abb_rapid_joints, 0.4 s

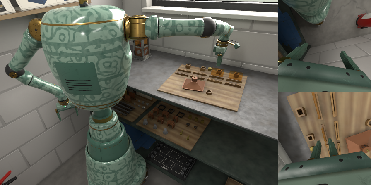R joints 81 81 -95 56 124 -87 -68, 354 -696 974, -1 0 -100, -92 39 0, 24. L joints -10 52 -55 97 33 -55 104, 131 324 646, 1 1 -100, -56 83 0, 110. Torso joints 401. Base. Camera -817 -393 1497, 82 16 -54, 16 -99 -6
T_ROB_R: MoveAbsJ [80.5,81.3,-95.3,56.2,124.2,-87.3,-68.1], vmax, fine, tool0;
T_ROB_R: g_MoveTo 23.9;
T_ROB_L: MoveAbsJ [-9.7,51.8,-54.8,96.7,33.2,-54.7,103.7], vmax, fine, tool0;
T_ROB_L: g_MoveTo 110.0;
Set_torso [401.4];
Set_base [0.0,0.0,0.0];

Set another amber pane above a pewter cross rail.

T_ROB_R: MoveAbsJ [79.3,80.7,-95.5,55.5,124.4,-85.6,-69.1], vmax, fine, tool0;
